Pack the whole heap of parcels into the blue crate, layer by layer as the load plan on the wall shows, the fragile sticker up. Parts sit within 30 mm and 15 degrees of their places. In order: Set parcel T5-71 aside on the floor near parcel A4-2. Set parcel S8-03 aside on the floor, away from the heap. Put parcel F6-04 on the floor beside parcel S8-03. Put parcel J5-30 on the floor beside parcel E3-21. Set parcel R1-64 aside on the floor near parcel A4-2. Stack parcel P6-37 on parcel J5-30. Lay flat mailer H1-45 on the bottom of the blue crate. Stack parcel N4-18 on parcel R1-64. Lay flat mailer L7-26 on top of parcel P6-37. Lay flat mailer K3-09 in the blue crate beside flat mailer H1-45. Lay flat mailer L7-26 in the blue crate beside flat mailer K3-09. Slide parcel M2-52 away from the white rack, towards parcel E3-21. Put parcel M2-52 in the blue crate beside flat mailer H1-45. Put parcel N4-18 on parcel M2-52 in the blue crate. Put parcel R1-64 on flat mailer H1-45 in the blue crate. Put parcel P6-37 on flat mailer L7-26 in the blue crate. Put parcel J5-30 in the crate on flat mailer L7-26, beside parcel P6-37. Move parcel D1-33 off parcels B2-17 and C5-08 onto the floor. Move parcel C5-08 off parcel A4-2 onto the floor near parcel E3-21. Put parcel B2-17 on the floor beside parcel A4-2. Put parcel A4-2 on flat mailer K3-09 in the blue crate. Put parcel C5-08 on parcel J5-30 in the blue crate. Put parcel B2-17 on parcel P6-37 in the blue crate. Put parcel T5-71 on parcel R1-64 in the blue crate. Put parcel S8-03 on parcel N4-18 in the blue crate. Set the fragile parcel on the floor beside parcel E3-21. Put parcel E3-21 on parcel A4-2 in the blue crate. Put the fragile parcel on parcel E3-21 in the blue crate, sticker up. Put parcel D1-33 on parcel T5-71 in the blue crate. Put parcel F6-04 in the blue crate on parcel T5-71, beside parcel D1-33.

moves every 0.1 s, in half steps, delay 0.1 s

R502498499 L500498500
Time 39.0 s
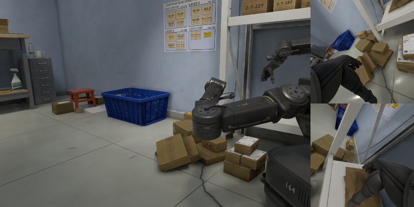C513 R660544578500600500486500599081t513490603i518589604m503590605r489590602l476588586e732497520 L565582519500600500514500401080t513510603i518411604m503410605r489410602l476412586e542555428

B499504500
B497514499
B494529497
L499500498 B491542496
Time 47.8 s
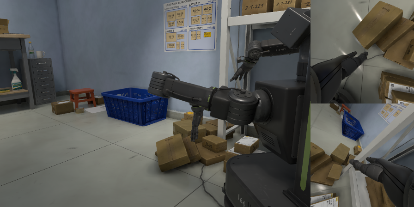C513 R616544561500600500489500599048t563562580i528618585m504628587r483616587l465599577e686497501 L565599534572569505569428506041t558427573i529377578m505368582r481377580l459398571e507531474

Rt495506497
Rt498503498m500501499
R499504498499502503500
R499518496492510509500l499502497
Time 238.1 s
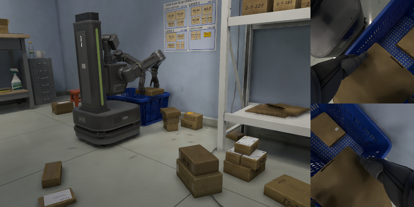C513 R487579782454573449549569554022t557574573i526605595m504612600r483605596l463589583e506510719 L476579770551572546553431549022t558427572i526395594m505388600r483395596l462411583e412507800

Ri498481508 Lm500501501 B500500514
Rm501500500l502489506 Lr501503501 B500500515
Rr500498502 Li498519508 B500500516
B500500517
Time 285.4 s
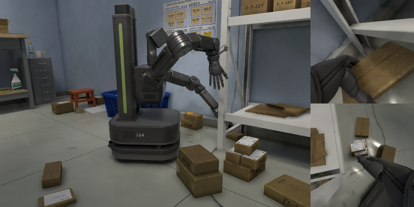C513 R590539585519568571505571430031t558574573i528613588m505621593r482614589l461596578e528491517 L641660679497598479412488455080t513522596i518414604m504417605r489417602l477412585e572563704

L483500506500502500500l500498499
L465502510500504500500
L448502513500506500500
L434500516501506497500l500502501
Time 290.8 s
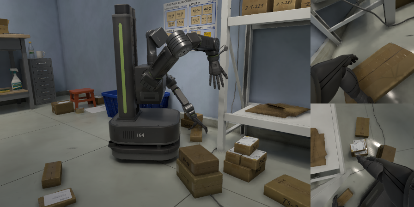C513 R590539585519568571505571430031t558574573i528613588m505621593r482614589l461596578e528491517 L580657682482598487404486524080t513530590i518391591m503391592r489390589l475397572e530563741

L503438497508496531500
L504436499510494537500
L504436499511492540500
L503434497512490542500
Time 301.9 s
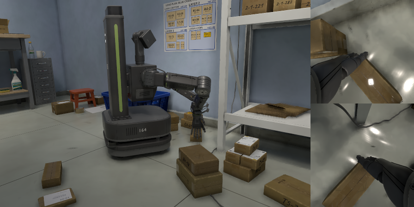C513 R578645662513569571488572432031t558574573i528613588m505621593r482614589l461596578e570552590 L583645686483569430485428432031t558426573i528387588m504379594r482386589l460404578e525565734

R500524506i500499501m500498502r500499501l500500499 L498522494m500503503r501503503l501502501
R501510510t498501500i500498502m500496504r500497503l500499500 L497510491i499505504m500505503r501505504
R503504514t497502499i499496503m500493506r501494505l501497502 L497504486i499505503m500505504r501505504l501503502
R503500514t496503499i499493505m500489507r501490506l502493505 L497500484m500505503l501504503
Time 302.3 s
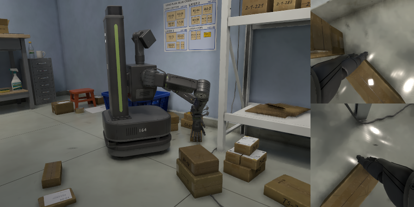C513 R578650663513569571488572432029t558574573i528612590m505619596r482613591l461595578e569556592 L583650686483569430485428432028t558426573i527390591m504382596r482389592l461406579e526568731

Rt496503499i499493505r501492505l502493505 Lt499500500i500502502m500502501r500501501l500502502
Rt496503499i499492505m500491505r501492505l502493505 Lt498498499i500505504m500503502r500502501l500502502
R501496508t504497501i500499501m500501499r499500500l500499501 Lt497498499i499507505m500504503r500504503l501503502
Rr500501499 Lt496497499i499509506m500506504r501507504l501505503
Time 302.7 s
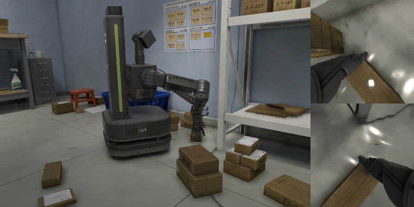C513 R578651664513570570489572431019t553577571i527606594m505612600r483606596l462590582e569556593 L582650685483570431484429432026t557426573i527390592m504384598r483390593l461406580e526568731

Rr500501499 Li499509506m500507504r501507504l501505503
Ri499497501 Lt496498499i499508504m500507504l501505503
Rl501496503 Lt504503501i500501500m500499499r499500500l500501501
Ri500495503r500497502 Ll500501501
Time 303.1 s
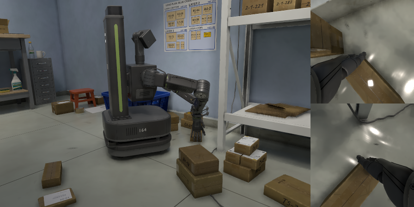C513 R578651664512570570489571431026t558574573i527610592m505616598r483609593l461593580e569556593 L582650685483570431484429431019t553423572i527394594m504388600r483394595l462409582e526568731

Ri500494503m500498502l501495504 Lr500499499
R500488506i500494504m500498502r500496502l501495504 L497488492
R500472506m500497502l501494504 L497474492i500503502r500502501l501504502
R502444506i499494504r500497502l502494503 L497446492m501501501l501504503
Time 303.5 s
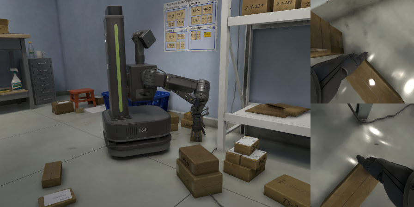C513 R578650664512570570489571431025t558573573i527608592m505615599r483608594l462592581e569556593 L582650684483570431484429432025t557426573i527391592m504385598r483391593l462407580e526568731

R502416506 L497418492i500504503r500503502l501505504
R502392506 L499392492i500505504m501502502r500503503l501506504
R500378506r501497502 L499378492r500504503
R500370506i499495504l501495503e505420477 L499370492i499506504m500503502l501507504
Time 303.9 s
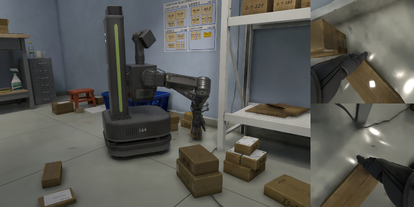C513 R578640664513570570489571431024t558573573i527607593m505614599r483607594l462591581e570550590 L582640684483571431484429431026t558426573i527391592m505385598r483391593l462407580e526562735

R501364508i499494504e502418476 L497366492i499506504l501507504e501418529
R501358508l501495504 L497360492i499506504r500504502e500402525
R501352508r500497502 L497354491l501507504e505382515
R501348508l501494504e492444484 L497350491i500506504m500502501l501507504e501376510
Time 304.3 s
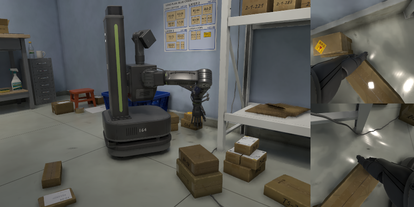C513 R578621664513570570489571431024t558573573i527607593m505614599r483607595l462591581e571538586 L583621685484571431484429431024t558426573i526393593m505386599r483393594l462409581e526550740

R501348508i499493504e487426475 L497348491r500503502e496374501
R498356513504504499500e487428485 L497356497496502501500i500506504e492380496
R494368521504510499500l502493504 L497368503496508501500i499507504l501508505e489390491
R487392538504522499500 L499394517496520501500e487412492
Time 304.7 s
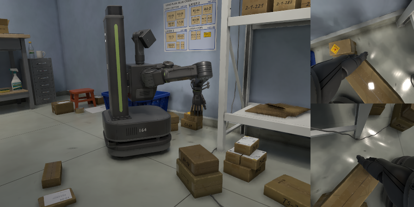C513 R579598664512570570488571430024t558573573i526607593m505614599r483607595l462591582e569526581 L583598685483571431484429431024t558426573i527393594m505387599r483393594l462409581e526531741

R479420556504534499500 L502420531496532501500r500503502e490436491
R474444572504544499500i499493504 L506444542496542501500e491456492
R470458582504550499500 L506458549496548501500l502508504e496464489
R472464585504552499500 L506466551496550501500i500507504e501478489
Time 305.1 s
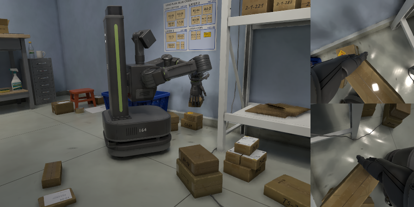C513 R576585670522571567479571433024t558573573i527607593m505614599r483607595l462591582e568518586 L583585690474571434474429434024t558426573i526393594m505387599r483393595l462409582e524519740

R472468587504552499500l501492504 L504470549496550501500e499484492
R477474577504546499500i499492505 L501476540497542503500r501503502e503490491
R482480561504536499500 L499480528497532503500e503492491
R491486541505524496500 L497486516499520503500e504494492
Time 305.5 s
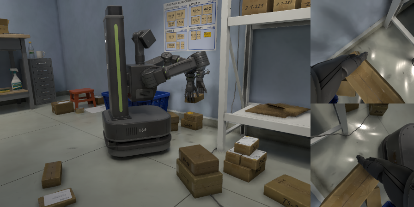C513 R572580681538571559462570440024t558573573i526607593m505614599r483607595l462591582e567513601 L584580699458570443458429443023t558426573i527393594m505387599r483393595l462410582e523515739

Rm501498501 Li499507504e503496495
R501494515505508496500 Ll502508505
R503496509l502493504 Li499507504m501501501
Ri499492505m500499501
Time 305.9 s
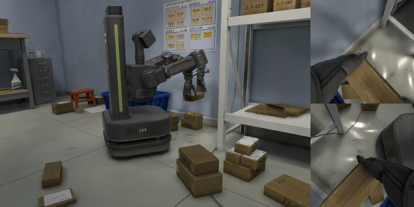C513 R571579685544571556457571444024t558573573i526607594m505613599r483607595l462590582e566512606 L585578702453571447453429447023t558426573i527394594m505387599r483393595l462410582e524514738

Li499507504
Rm500499501 Lr500502502
Ri499491505 B497503502
Lm500500501 B491509506
Rl501492505 L491500492496500501500r500503501l501508504 B483518512
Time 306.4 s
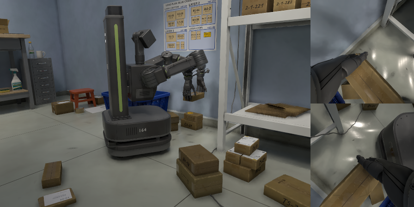C513 R570579686544570556457571444024t558573573i527607594m505613599r483607595l462590582e566512606 L584578703453571448453429447023t558426573i527394594m505387600r483393595l462410582e523514738

R504496507r500498502 Lm500501500 B475527517
Lm500500499 B468534522
Rm500499500 L493500492 B462540526
Rl502492504 Li500508504m499500500r500502501 B458544529
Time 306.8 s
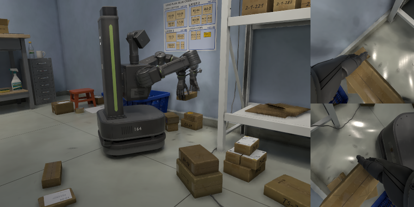C513 R556578698541570558460571442024t558573573i527606594m505613600r483607595l462590582e555512618 L569578715455571446455429445024t558426573i526394594m505386599r483394595l462410582e506514748

Rr500498501 Ll502508505 B454547531
L495500491497498503500 B452548533
B452549533
Rm499500500 L494500489 B455547532
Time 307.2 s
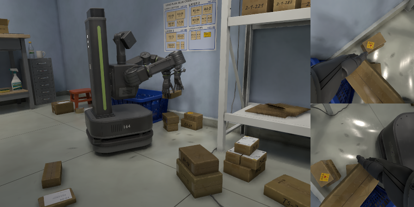C513 R527578718536570561465571439024t558573573i527606594m505613599r483607595l462590582e533512639 L538578737460571442460429442024t558426573i527394593m504386599r483393595l462409582e473514764

Rr500498500 B458544529
B462539526
Ri499491504 Li499508505 B468534522
Rm501500500 B475526517
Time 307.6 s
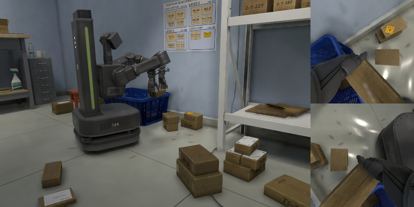C513 R497578736531570564471571436024t558573573i527606594m504613599r483606595l462590582e510512657 L507578755465571438465429438024t558426573i527394593m504386599r483393595l462409582e440514776

Rr500499501 B483518512
Rl502493504 B491509506
Ri499491505 Ll502509504
hold
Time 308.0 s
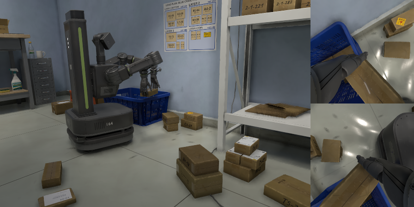C513 R483578743528570565473571435024t558573573i527606593m505613599r483607594l462590582e500512664 L492578762468571437468429437024t558426573i526394594m504386599r483393595l462409582e425514781

hold
Ri498491506 Lr501502502
Ll502509505
Rl501493504
Rr500499502 Li500509505
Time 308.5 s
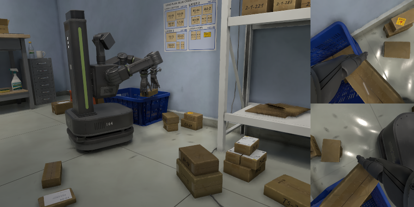C513 R483578742528570565473571435024t558573573i526607594m505613599r483607595l462590582e500512664 L493578762467571437468429437024t558426573i526394594m504386599r483393595l462410582e425514781

hold
Rl501492505
Ri499490506m500500501 Lr500502501
Rr500499500
Ri499489506 Li499509505l502508505
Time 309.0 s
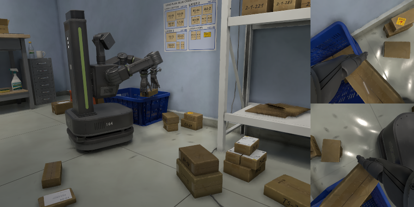C513 R483578742528570565473571435024t558573573i526607594m505614599r483608595l462591582e500512664 L493578762467571437468429437024t558426573i527394594m504386599r483393595l462410582e425514781

Rr501498500
Rl502492504
R503498508504504499500 L496500489496500501500
R501498508504508499500r500498501l502492504 L496500489496504501500
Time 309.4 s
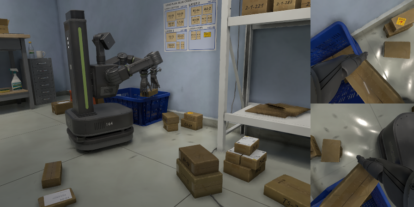C513 R483578742528570565473571435024t558573573i526606594m505614599r483607595l462590582e500512664 L493578762467571437468429437024t558426573i527394594m504386599r483393595l462410582e425514781

R499496509504516499500 L500500487496512501500
R495496510504526499500 L503500484497522503500e520502483
R492496513504534499500i499489505r500499501 L506500481497530503500e528502476
R490498514504542499500 L508500478497538503500l501509505e529504473
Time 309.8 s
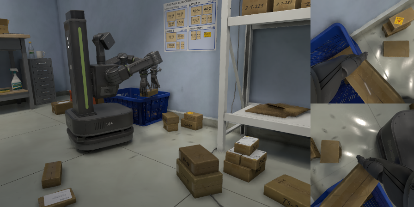C513 R483578743532571563469571436024t558573573i526606594m505614600r483606595l462590582e499512665 L493578762464571439464429439024t558426573i527394594m504386599r483393595l462410582e426514780

R489498516504546499500 L509500476496540501500i499509506e531504473
R489498516503548497500 L507502477496544501500r499502501e531506473
R491498518503546497500 L507502477496542501500e528504471
R493498517503544497500i499490506 L505502477497540503500i499509505l502509505e526504470
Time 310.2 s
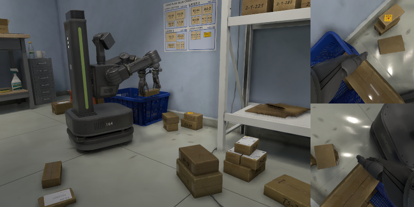C513 R481578744544571555456570444024t558573573i526606594m505614600r483607595l462590582e496510670 L495578760452571448453429448024t558426573i526393594m504386599r483393595l462410582e430514776

R494498515503538497500 L501500478499534503500e523498473
R498498513503530497500 L498500482499526503500e516498480
Lr500501501
L494500489
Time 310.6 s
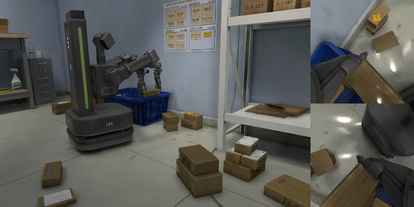C513 R479578745554571545446571454024t558573573i527606594m505614600r483607595l462590582e493509674 L496578758443571459443429458024t558426573i526394594m504386599r482393595l462410582e434514771

L495500491497502503500i499510505r501501501
L493500492
R508498504503504497500 Lr501502501
Ll502509504
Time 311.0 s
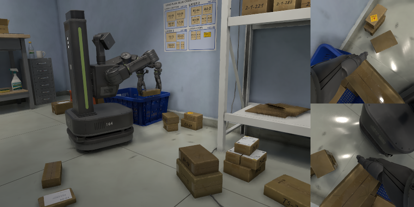C513 R479578745556571543445571456024t558573573i527606594m505614600r483607595l462590582e493509675 L496578758441571461441429460024t558426573i526394594m504386599r483393595l462410582e434514771

hold
hold
Ll502509504 B500503502
B500512505
Rr499499501l502492505 Li500509505 B499524511
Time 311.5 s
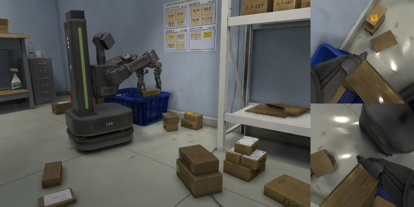C513 R478578746556571543445571456024t558573573i527606594m505614600r483607595l462590582e493509675 L496578759441571460442429460023t558426573i526394594m504386599r483394595l462411582e434514771

Lr500501501l502508505 B498536516
B497546522
Rr500499501 Ll502508505 B497555525
Rl502492504 Lr500501500 B496561529
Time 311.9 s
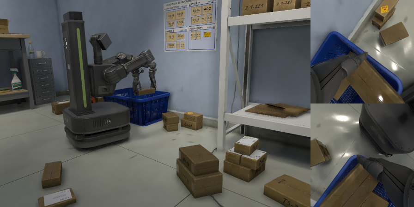C513 R465578763553571546447571453024t558573573i527606594m505614600r482607595l462590582e485509690 L482578777443571458444429457023t558426573i527394594m504386599r483393595l462410582e422514784

Li499508505 B496566530
B496568532
Rl502492504 B496568532
Lr500501501 B495565531
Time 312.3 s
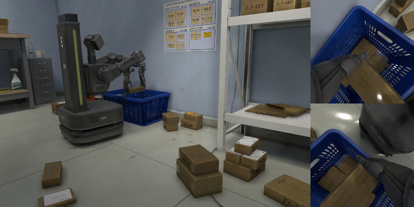C513 R440578792549571551451571449024t558573573i527606594m505614600r483607595l462590582e467509720 L455578807448571452448429453024t558426573i527394594m504386599r483393594l462410582e396514808

Rr500499500 B496560528
Li499509504 B497553525
B498545521
B498535516
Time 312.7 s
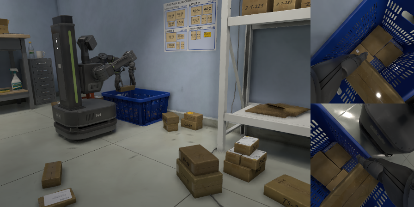C513 R416578815545571554456571445024t558573573i527606594m505614600r483607595l462590582e447509747 L430578832452571448451429449024t558426573i527394594m504386599r483393595l462410582e369514828

B499523510
B499510505
Li499509505
hold
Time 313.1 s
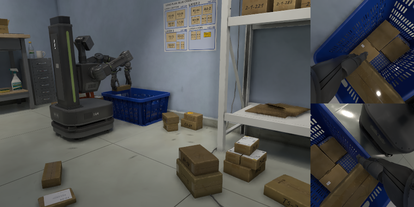C513 R407578823544571555457571444024t558573573i527606594m505614600r483607595l462590582e438509758 L421578839453571447453429447023t558426573i526394593m504386599r483393595l462410582e358514836

hold
Rl501492505
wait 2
R508498506504498499500r501499501 L493502492497494503500i499508506
R512498504504490499500 L490502495497486503500
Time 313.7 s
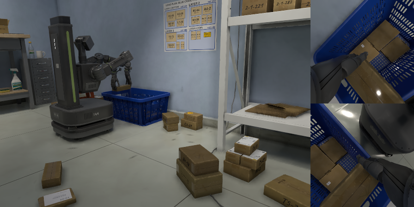C513 R407578822544571555457571444024t558573573i527606594m505614600r483607595l462590582e438509757 L421578839453571447453429447023t558426573i526394593m504386599r483393595l462410582e358514836

R515500501504478499500 L485504499497474503500
R519502500503468497500i498490506l502492504 L481504500497464503500i499509505
R521502499505460496500 L478504503496456501500r500502501
R523502499505454496500 L473504503496450501500
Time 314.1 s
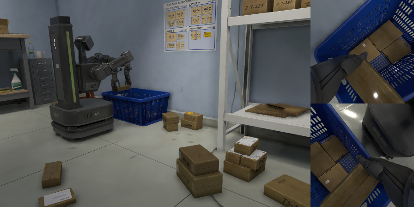C513 R408578822538571560462571440024t558573573i526606594m505614600r483607595l462590582e440510756 L420578840458571443458429443024t558426573i526393594m504386599r483393595l462409582e356513837

R523502501504452499500i499489506r500499501 L473504503496446501500i499510505l501509505
R524502502504450499500 L473504501497444503500e462480513
R523502505504450499500 L472504499497444503500e463478510
R521502506504448499500 L472504497497446503500
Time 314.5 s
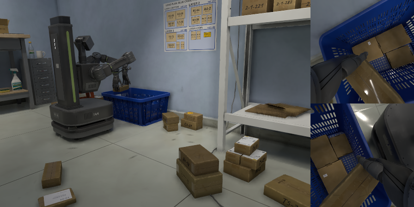C513 R410579821521571567479571432024t558573573i526606594m505614599r483607595l462590582e445512752 L418579841474571434474429434024t558426573i526394594m504386599r483393595l462410582e350511840

R522502508504448499500i498489505 L471504495496446501500l502509505
R522500509504448501500r500498500 L473504494496446501500r500501502
R521500512504450501500 L472504492496444501500e453494518
R519502513504450501500 L474504492496444499500e450502521
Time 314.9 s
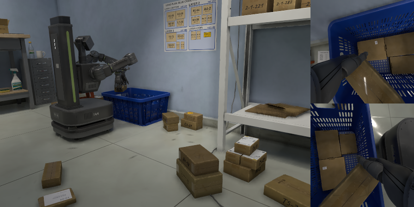C513 R413580821502571570499570429024t558573573i526606594m505614599r483607595l462590582e449514748 L414580843493571430493429430024t558426573i526394594m504386599r483393595l462410582e344507841

R518502515506450500500 L473504490496444499500i500509505r500501501e447508524
R518502515506448500500i499489506 L475502487496444499500r500500499e449510524
R516502516506448500500 L474502486496446499500e449514524
R515502518504448501500 L476502485496446499500e448518522
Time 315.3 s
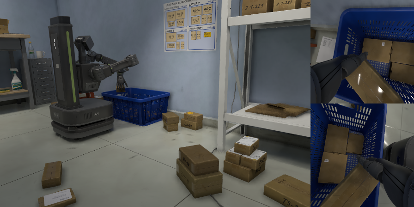C513 R415580822482571568518571432024t558573573i526606593m505614599r483607594l462590582e452517745 L410580843513571431513429431024t558426573i526394594m504386599r483392595l462410582e336507845

R513502519504448501500e500504500 L477504482496446499500r501502500l503510505e452518520
R511502521504448501500r500499501e497498503 L479502482496444499500r500501501e453520518
R510502522505450503500 L479502482497444499500e458514514
R508504523505450503500 L481506481497446499500e462514513
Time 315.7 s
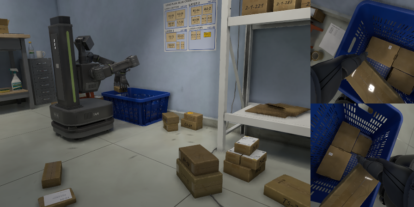C513 R417581823464571561536571439024t558573573i527606593m505614599r483607594l462590582e453519745 L407581842532571437532429437024t558426573i527394594m504386599r483393594l462410582e328509848

R505520521503456503500i498489507 L485520480497452497500e472520511
R502540518503464503500r499499501 L490540482497460497500r500501500
R498570513503476501500 L495572485497472497500l502510505e497546516
R495596510 L500598487e511566520
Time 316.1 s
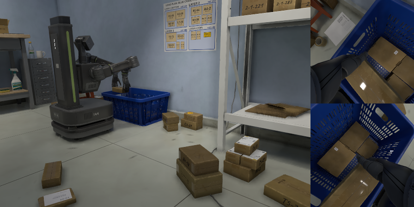C513 R419584825449570550550571450024t558573573i526606594m505614599r483607594l462590582e453521746 L404584841547571447547429447024t558426573i527394594m504386599r483393595l463410582e323511849

R494618506r500499501 L503618491e519574519
R491628505 L506628492e529578516
R491632503e495586516 L506632492e530588513
R491634503e491588518 L506632492l501509505e527590510
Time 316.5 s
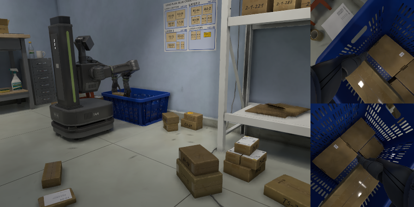C513 R419600826447571547553571453024t558573573i526606594m505614600r482607595l462590582e453530749 L403600841550571449550429450023t558426573i527394594m504386599r483393595l463410582e325521852

R491634505i499488506 L506634492e529586505
R491634503l501492504 L506634492
R491634503i499488505 L506634492
R491630503i499489505 L506630492e529594492
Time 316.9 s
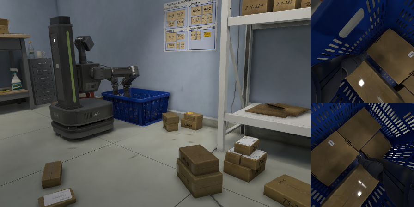C513 R420620826447571547553571453024t558573573i526606594m505614600r482607595l462590582e451543751 L403620841550570449550429450024t558426573i526394594m504386599r483393595l462410582e329533853

R491616505r501499501l501493504 L506618492l502509505e524592490
R491600505 L506600492e517584488
R491580505 L506582492e519564487
R491564505 L506564492
